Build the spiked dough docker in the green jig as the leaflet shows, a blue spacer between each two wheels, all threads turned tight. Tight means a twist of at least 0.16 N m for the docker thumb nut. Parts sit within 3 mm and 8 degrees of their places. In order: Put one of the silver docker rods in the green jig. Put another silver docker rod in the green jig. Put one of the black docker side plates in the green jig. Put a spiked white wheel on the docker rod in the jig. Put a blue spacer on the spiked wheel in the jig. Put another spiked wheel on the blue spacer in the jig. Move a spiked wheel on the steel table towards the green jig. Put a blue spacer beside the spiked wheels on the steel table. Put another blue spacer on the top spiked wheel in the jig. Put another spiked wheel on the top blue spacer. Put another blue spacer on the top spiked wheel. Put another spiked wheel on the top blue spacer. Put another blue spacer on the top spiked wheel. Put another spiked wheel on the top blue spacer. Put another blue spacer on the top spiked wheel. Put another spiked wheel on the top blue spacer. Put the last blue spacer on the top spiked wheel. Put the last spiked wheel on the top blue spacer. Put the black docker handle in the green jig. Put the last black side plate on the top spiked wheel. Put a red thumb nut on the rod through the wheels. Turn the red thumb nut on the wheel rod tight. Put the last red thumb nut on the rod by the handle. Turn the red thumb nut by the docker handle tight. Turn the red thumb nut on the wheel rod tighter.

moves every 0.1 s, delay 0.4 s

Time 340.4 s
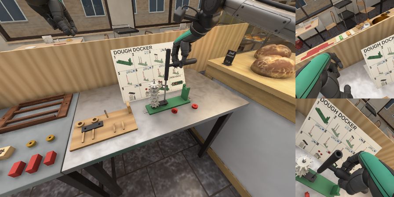C540 R532550365499600498465502594018t515530624i523563625m506563625r490543556l478542551e586524275 L434515360524597509535500406030t515484607i516422608m507457574r490460566l479461559e389515274 E510524

R500537499
R499530499
R500516500
hold
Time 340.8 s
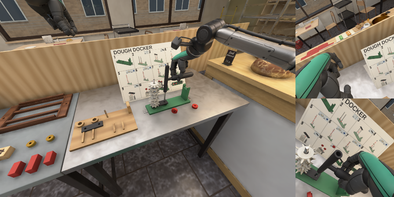C540 R532568365498600498465501594018t515530624i523563625m506563625r490543556l478542551e589532274 L434515360524597509535500406030t516484607i516422608m507457574r490460566l479461559e389515274 E510524

hold
hold
hold
R500502499
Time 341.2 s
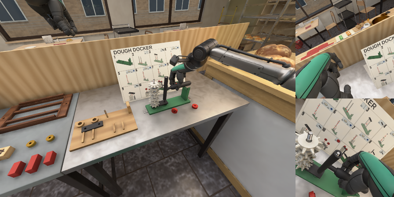C540 R532576365498600498465501594018t515530624i523563625m506563625r490543556l478542551e589536274 L434515360524597509535500406030t515484607i516422608m507457574r490460566l479461559e389515274 E510524

R500504499
R500505500
R500505500
R500505499
R500505499
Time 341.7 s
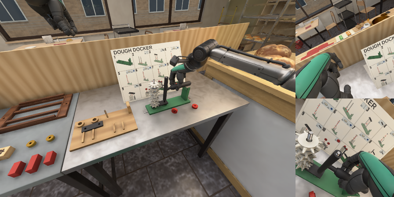C540 R532577365498600498465501594018t515530624i523563625m506563625r490543556l478542551e590536274 L434515360524597509535500406030t516484607i516422608m507457574r490460566l479461559e389515274 E510524

R500505500
R500503500
hold
hold
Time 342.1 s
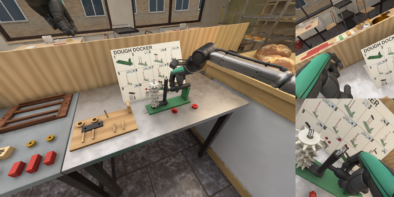C540 R532579365498600498465501594018t515530624i523563625m506563625r490543556l478542551e590537274 L434515360524597509535500406030t516484607i516422608m507457574r490460566l479461559e389515274 E510524

Rt500512497i500493498m500494498
Rt500502500i500499500m500499500
Rt500499500i500501500m500501500
Rt500499500i499502500m500502500
Rt500499500i500502500m500502500
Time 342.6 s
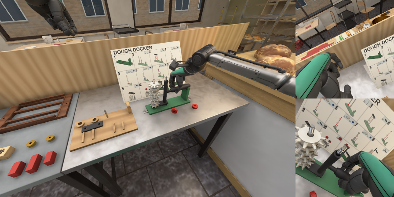C540 R532580365498600498465501594018t515530624i523563625m506563625r490543556l478542551e590538274 L434515360524597509535500406030t516484607i516422608m507457574r490460566l479461559e389515274 E510524

Rt500498500i500502500m500502500
Rt500493500i500507500m500508500r500499502l500499502
Rt500491500i500509500m500510500r501497504l500499503
Rr500498506l501497504
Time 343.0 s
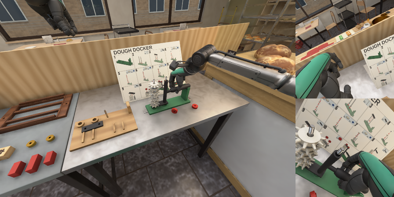C540 R532580365498600498465501594022t515528624i523565625m506565626r490543556l478542551e590538274 L434515360524597509535500406030t515484607i516422608m507457574r490460566l479461559e389515274 E510524

Rr500499504l501499505
hold
Ri500501500r500500502l500500503
R500496500r500500502
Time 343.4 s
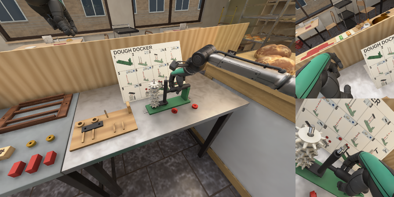C540 R532580365498600498465501594038t515520624i523573625m506574626r490540559l478540553e590538274 L434515360524597509535500406030t515484607i516422608m507457574r490460566l479461559e389515274 E510524

R500488500r500500502l500500502
R500479499r500500502
R500474499r500500502e500486500
R500477500
